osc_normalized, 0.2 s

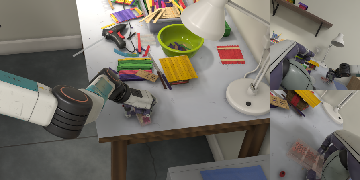R 583 -425 1, 8 -7 -99, 77 -63 11, 13, tips 17 24 106, 18 69 103, 6 34 81, -8 30 74, -17 31 65. L 393 64 221, -12 -96 -26, -92 20 -33, 93, tips 15 10 122, 21 -103 119, 4 -105 123, -13 -106 119, -28 -102 98. Camera -284 -943 1097, 60 38 -70, 57 -82 4

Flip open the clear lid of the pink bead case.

[-0.001, -0.002, -0.008, 0.072, 0.077, -0.001, 1.00, 0.001, -0.001, -0.008, -0.005, 0.003, 0.011, -0.001, 0.000, -0.012, 0.001, -0.003, -0.011, 0.004, -0.003, -0.014, 0.000, 0.000, 0.000, 0.000, 0.000, 0.000, -1.00, 0.000, 0.000, 0.000, 0.000, 0.000, 0.000, 0.000, 0.000, 0.000, 0.000, 0.000, 0.000, 0.000, 0.000, 0.000]
